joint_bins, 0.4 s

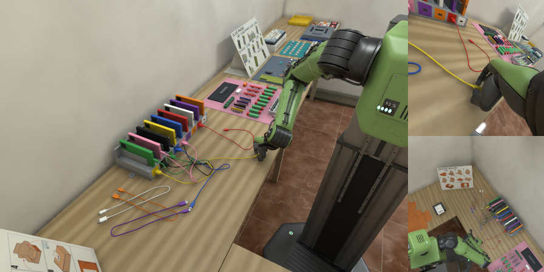R joints -52 34 127 -102 152, 64 -377 6, 4 -5 -100, -63 -78 1, 1, tips 17 36 106, 18 59 107, 6 45 62, -10 43 56. Torso joints 771. Base. Camera 805 27 789, -56 -54 -63, -68 73 -2

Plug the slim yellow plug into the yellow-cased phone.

132 125 122 129 124 0 128 128 128 128 128 128 128 128 128 128 128 128 128 128 128 128
